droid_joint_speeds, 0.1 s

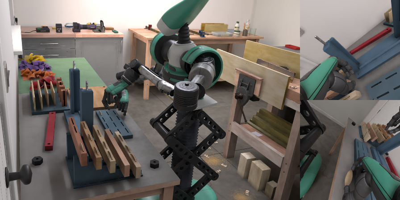R joints -9 41 -8 135 61 -75 -40, 305 -137 21, 0 1 -100, 28 96 1, 31, tips 15 15 111, 15 78 112, 6 44 65, -10 42 57, -22 41 52. L joints 84 52 -79 133 45 -88 80, 447 102 177, 5 -1 -100, -100 -2 -5, 16, tips 15 -31 124, 24 -62 125, 6 -62 125, -10 -40 66, -21 -39 59. Torso joints 240. Base. Camera 794 1398 737, -36 -86 -36, -93 36 6

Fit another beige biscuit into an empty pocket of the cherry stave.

[0.06, 0.00, -0.01, -0.01, 0.02, -0.03, 0.02, 0.71, 0.000, 0.000, 0.000, 0.000, 0.000, 0.000, 0.000, 0.000, 0.000, 0.000, 0.000, 0.000, 0.000, 0.000, 0.000, 0.00, 0.00, 0.00, 0.00, 0.00, 0.00, 0.00, 0.83, 0.000, 0.000, 0.000, 0.000, 0.000, 0.000, 0.000, 0.000, 0.000, 0.000, 0.000, 0.000, 0.000, 0.000, 0.000, 0.000, 0.000, 0.000, 0.00]
